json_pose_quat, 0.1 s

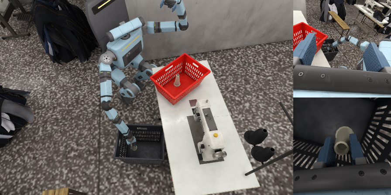R 566 -637 261, 29 -17 -94, -51 -86 -1, 30. L 398 211 1309, 19 -98 -7, -98 -19 11, 94. Camera 1180 -960 2165, -38 39 -84, 79 61 -8
{"right": {"position": [0.566, -0.637, 0.261], "rotation": [0.043, 0.950, -0.262, 0.166], "gripper": 0.030}, "left": {"position": [0.398, 0.211, 1.309], "rotation": [0.462, 0.588, -0.435, 0.501], "gripper": 0.094}}

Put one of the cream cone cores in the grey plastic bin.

{"right": {"position": [0.563, -0.643, 0.217], "rotation": [0.045, 0.949, -0.262, 0.167], "gripper": 0.029}}
